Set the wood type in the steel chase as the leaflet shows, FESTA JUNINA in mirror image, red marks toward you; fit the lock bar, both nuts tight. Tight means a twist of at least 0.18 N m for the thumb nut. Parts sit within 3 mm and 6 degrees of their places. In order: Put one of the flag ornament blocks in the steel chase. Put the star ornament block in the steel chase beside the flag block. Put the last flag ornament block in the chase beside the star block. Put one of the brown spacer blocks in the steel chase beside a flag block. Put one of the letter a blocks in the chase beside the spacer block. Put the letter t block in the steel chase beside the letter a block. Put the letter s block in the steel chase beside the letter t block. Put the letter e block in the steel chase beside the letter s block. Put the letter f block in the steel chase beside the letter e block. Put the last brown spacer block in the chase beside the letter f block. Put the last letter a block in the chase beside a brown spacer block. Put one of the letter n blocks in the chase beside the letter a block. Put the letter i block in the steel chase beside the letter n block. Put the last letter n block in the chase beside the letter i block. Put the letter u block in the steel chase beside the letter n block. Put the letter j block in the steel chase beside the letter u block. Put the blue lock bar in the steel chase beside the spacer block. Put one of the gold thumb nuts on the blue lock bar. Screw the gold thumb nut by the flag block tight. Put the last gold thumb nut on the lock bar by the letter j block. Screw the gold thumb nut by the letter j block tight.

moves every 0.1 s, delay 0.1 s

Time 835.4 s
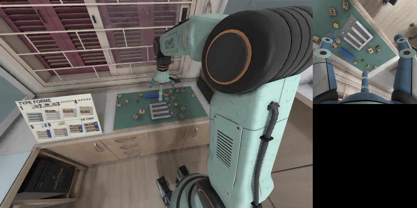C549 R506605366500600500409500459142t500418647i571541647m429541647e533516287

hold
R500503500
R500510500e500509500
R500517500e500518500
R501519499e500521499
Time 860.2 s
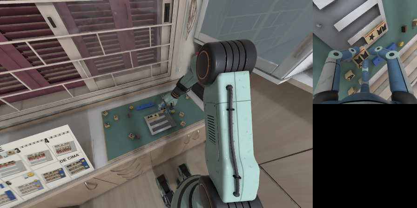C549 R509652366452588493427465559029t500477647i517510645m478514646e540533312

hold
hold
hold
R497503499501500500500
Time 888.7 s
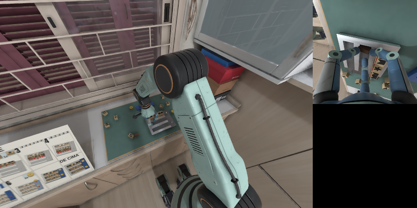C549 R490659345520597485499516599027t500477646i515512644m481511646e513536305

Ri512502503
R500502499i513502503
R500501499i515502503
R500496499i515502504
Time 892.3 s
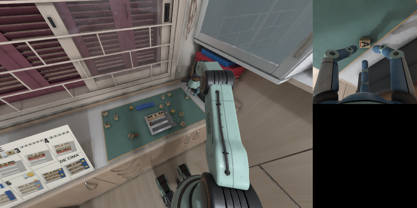C549 R572655414500600500576500565043t500470647i526515647m475515647e557564333

R498517501
R500513500
R500508500
R500504500
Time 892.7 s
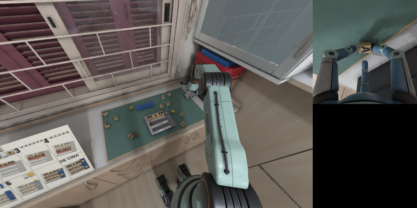C549 R571661414500600499575500567047t500468647i527516647m473516647e557567334

hold
hold
hold
Rt500512500i490494500m510494500
Rt500504499i496497499m504497499
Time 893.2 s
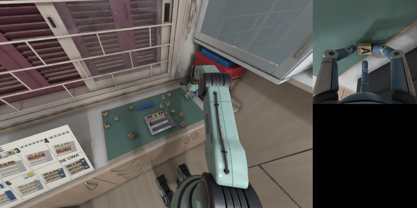C549 R571662414500600500575500567047t500468647i527516647m473516647e557568334

Rt500504500i497498500m504498500
Rt500502500i499499500m503499500
Rt500506499i495497499m505497499
hold
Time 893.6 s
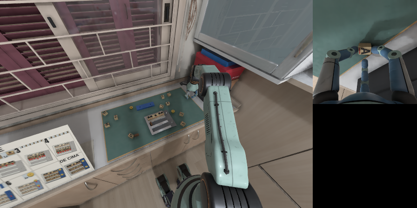C549 R571662414500600500575500567035t500474647i522513647m478513647e557568334

R498494498t500505498i494496498m504498498
R495483495500499500500m502499499
R486474488501497500500i496495498
R475470477501494500500
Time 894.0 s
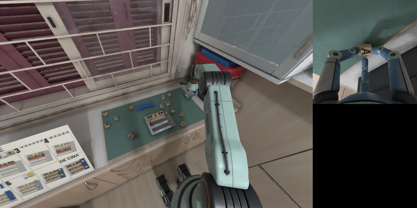C549 R570659413500600500574500567029t500477647i520514647m483510645e556564333

R464474467501491500500
R456485460502488500500
R453494457502486500500
R452498456502485500500
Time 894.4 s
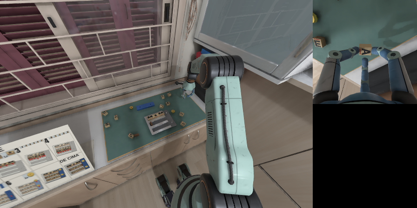C549 R555649400500600503565498576028t500477646i520514647m483510645e548544322

R453499456502484501500
R452500456502483501500
R452500456503483500500
R452500456503483500500
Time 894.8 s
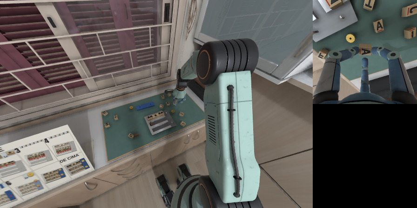C549 R535649381499600507545494589028t500477646i520514647m483510645e539530309

R453500457502485501500i497494498
R453500457502486501500
R455504458501487501500
R460509462501490501500
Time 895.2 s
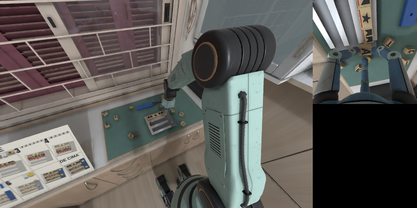C549 R516649364497599511525490596028t500477646i520513647m483510645e532522297

R468514472501494501500
R478517481500496501500
R488515490
R495507496
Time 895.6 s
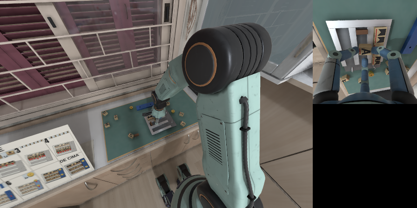C549 R500654348495599513511488599029t500477647i520513647m483510645e526522294

R499501499500500500500
hold
hold
hold
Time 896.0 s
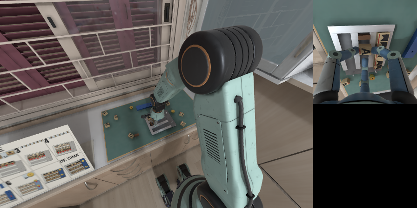C549 R498656347494599513511488599029t500477647i520513647m483510645e525522295

R498504499501499501500
R497507497502497502500
R497506497
R499504498
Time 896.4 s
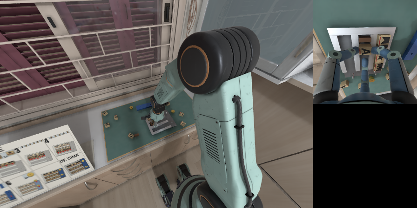C549 R497658346492599514508487599029t500477647i520513647m483510645e525523295

R500503499499500499500
R499503500498500499500
R498504501494500498500
R498504502491500496500
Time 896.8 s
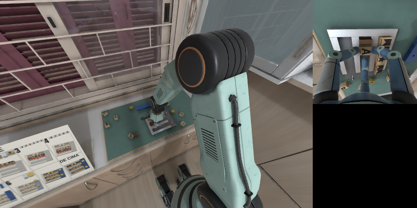C549 R497659346494599512508489599029t500477646i521513647m483510645e524524296

R497503502492500496500
R496501501495500498500
R497501499
R498501499
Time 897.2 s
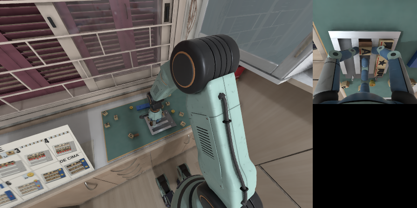C549 R496660346498600502508499600029t500477646i521513647m483510645e522527300

R497501499
R496501499
hold
hold
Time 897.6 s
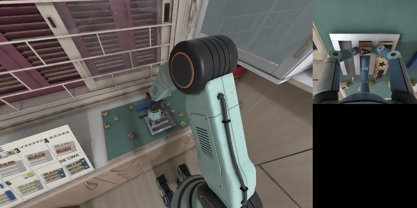C549 R495660346498600502508499600028t500477646i520514647m483510645e521527300

hold
R499501499t500501500i498497499
R498500499t500501500i499500500
Rt500498500i502501500m498501500
R500499500t500495500i504501500m496502500
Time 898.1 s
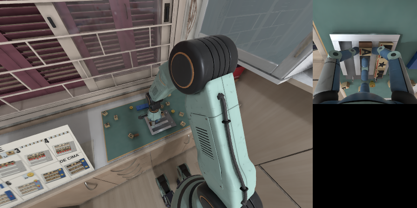C549 R494660345498600502508499600029t500477646i520515647m483510645e521527299

R501493500t500495500i505501500m495503500
R502486501500502500500
R505481509500510500500t500498500i502500500m496503501
R507477518499521500500m496502501
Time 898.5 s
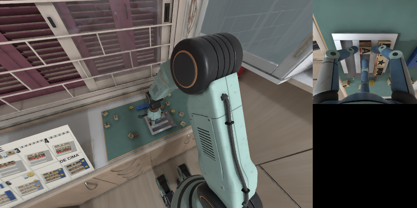C549 R495657346498600502509498600038t500472646i524516647m479512645e522526298

R509480524499535500500t500499500
R510484528499547500500i501499500
R510490528499551500500m498501501
R509494526499551500500
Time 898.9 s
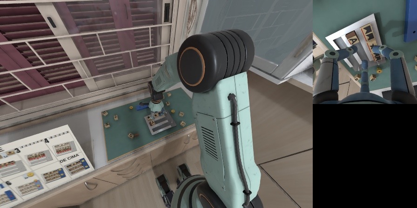C549 R498648355498600501556500583042t500471646i525515647m476514646e525525298

R509497526499552500500
R510499525499551500500
R510503525499552500500
R509506526500552500500
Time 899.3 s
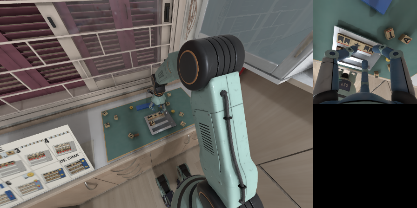C549 R502647367499600500598501520043t500471646i526515647m475515647e526528303

R509509527500551500500
R510512528500549499500
R509515524500538499500
R507516520500526500500
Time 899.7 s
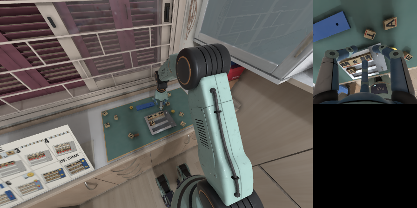C549 R506650379500600499584500446043t500471646i526515647m475515647e527536312

R504510511501512500500
R501503503501504500500
R500500499
hold
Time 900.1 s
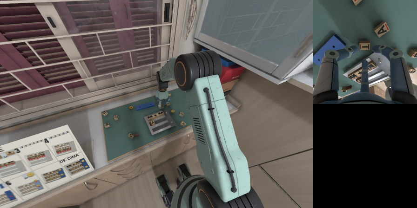C549 R508655384500600500569500427043t500471646i526515647m475515647e527541316

R500501500t500498500i502501500m498501500
R500508500500499500500
R500515500i501501500
R500516501500499500500
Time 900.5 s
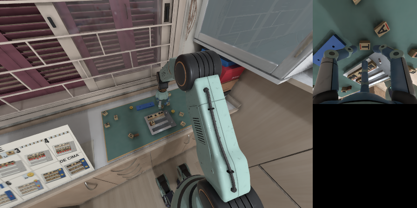C549 R508656384500600500569500428045t500469646i527515647m473515647e527541317

R500513500
R500509500
hold
hold
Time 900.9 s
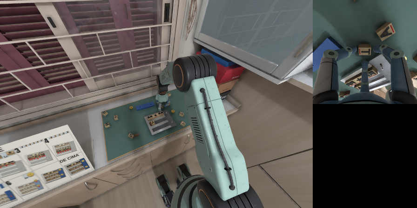C549 R508662384500600500570500428047t500469646i527516647m473516647e526544319

R500500500
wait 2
Rt500505500i494497500m505497500
Rt500502500i498499499m502499499
Rt500503499i495497498m505497498
